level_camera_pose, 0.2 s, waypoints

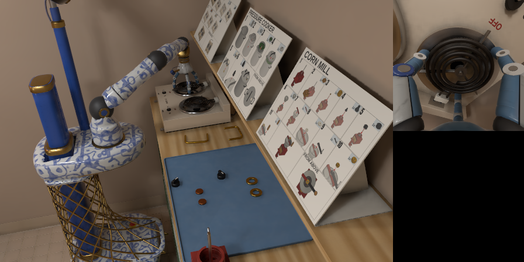R -127 934 2054, 1 100 0, -22 0 98, 130, tips 0 -67 148, 65 36 147, -68 38 146. Base. Camera 1034, -4 52 86, 100 8 0
R468733763501600500478500598130t500500500i500500500m500500500 B500500500

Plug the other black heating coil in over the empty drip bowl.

R467733764500600500482500598116t500554492i421463476m580457478
